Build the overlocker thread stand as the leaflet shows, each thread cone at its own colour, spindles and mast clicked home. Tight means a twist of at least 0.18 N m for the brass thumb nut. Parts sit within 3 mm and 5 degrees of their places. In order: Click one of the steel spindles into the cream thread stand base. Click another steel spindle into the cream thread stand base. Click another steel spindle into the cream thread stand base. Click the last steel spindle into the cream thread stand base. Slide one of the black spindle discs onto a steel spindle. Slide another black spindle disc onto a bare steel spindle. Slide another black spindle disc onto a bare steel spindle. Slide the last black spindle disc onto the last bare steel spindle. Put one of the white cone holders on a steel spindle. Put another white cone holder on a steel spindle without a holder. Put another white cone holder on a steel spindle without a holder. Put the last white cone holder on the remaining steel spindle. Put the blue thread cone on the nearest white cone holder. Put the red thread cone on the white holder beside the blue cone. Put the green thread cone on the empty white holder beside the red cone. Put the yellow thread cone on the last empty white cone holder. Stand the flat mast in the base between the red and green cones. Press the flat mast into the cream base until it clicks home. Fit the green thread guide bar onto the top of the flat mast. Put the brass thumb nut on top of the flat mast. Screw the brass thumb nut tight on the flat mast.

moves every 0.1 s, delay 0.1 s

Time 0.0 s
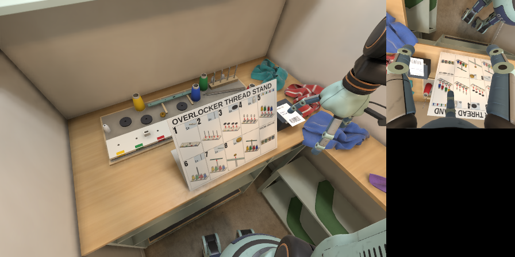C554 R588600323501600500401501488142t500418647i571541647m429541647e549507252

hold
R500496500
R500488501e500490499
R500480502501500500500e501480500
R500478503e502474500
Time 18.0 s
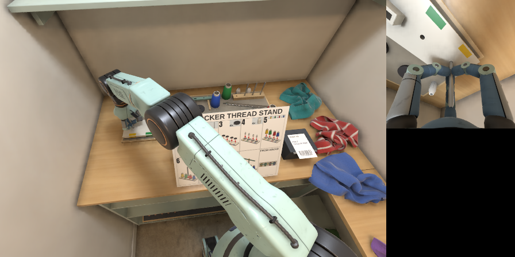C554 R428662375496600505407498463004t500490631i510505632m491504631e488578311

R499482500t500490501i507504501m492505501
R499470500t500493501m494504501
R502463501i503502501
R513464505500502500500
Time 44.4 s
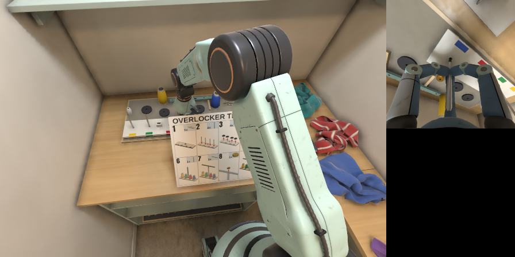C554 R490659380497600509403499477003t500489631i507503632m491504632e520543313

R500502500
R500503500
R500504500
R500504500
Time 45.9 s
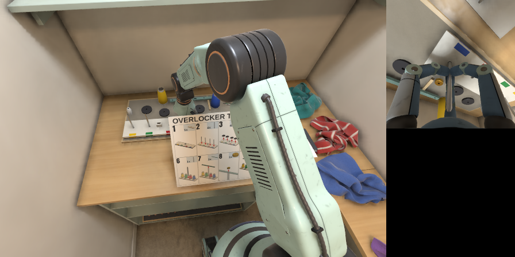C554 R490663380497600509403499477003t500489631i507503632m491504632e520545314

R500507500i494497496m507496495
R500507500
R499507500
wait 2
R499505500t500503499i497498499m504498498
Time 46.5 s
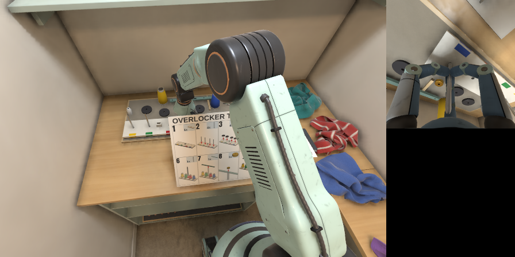C554 R490664380496600509403499477003t500489630i507503630m491504631e520546315

R500503500t500501500i499500500m501500500
R500501500t500498500i502501500m498501500
R499499500t500496500i504502500m497502500
R499492500t500492500i508505500m493504500
R500483500t500492501i508505501m494505501
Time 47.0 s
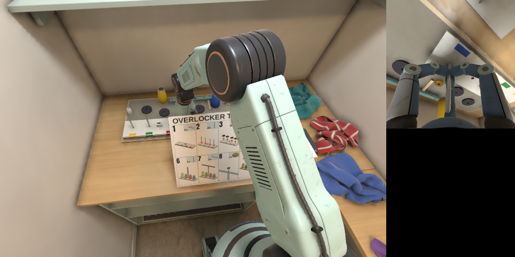C554 R490663380497600509403499477008t500486631i510505630m489505631e520545314

R500473499t500496502i505504502
R501465500
R507462504500502501500i501501501m499501501
R516466509500504501500
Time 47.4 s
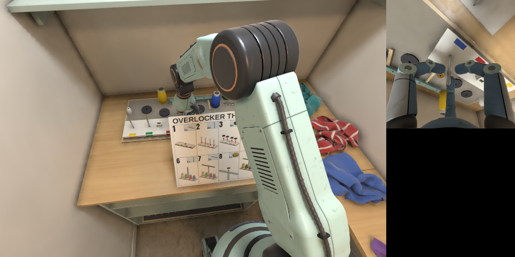C554 R490650380496600509403498477021t500481632i516509632m484509632e523538309

R529481516501508501500
R540494522501511501500
R545501525501513501500
R544502525502514501500
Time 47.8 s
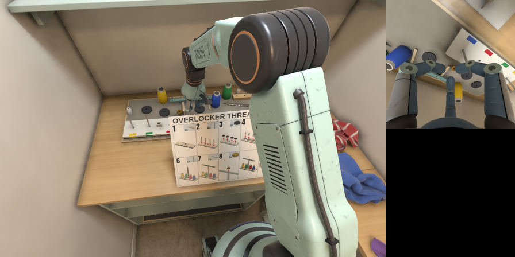C554 R504643388496599511401497490022t500481633i516509632m484510633e531537311

R545502524503516501500
R545501524503517501500
R545500525503517502500
R544501524503516502500
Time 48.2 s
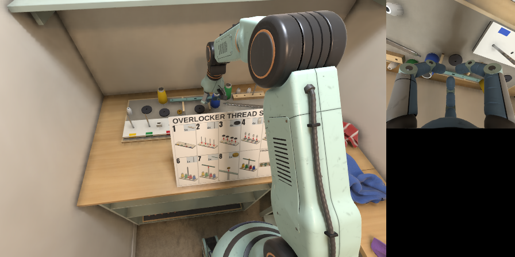C554 R524643398497599515401494515022t500481633i516509632m484510633e540539315

R545501525503517501500
R544500524502517501500
R544500524503517502500
R544501524503517502500
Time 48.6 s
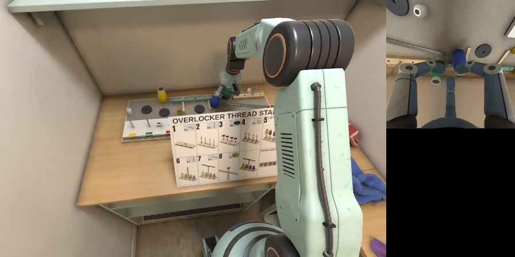C554 R544643409498598519408491539022t500481633i516509632m484510633e548545320

R545501524503517501500
R544501524502516501500
R544500525502515501500
R544500524503514501500
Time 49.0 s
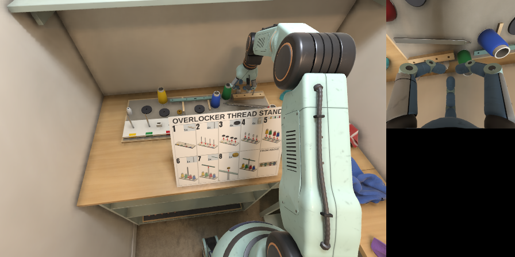C554 R564643420501597523421487560022t500481633i516509632m484510633e557554326

R539501521503511501500
R531501517502509501500
R524500514501506500500
R518500511501504500500
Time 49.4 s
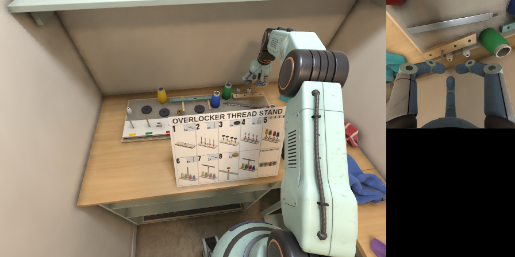C554 R580643428503597525432483572022t500481633i516509632m484510633e564564330

R510500506501503500500
R505500502
R502500501
hold
